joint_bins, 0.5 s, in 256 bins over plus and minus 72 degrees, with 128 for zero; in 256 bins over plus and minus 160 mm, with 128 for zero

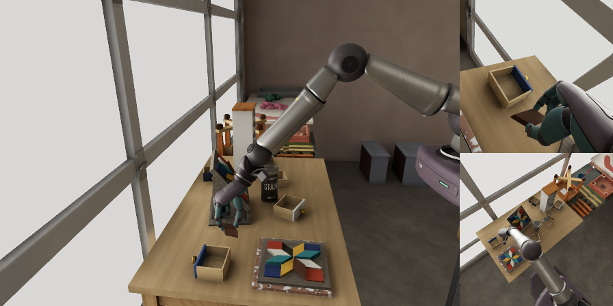R joints 9 66 0 72 -111 -24 92, 705 -5 79, -2 12 -99, 94 35 2, 15, tips 15 25 124, 15 66 125, 6 44 65, -9 41 58, -21 40 52. Torso joints 806. Base. Camera 635 830 628, 6 -93 -35, -100 -5 -4

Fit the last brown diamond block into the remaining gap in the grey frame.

129 116 133 156 203 139 62 1 128 128 128 128 128 128 128 129 127 128 130 126 128 129 127 128 128 128 128
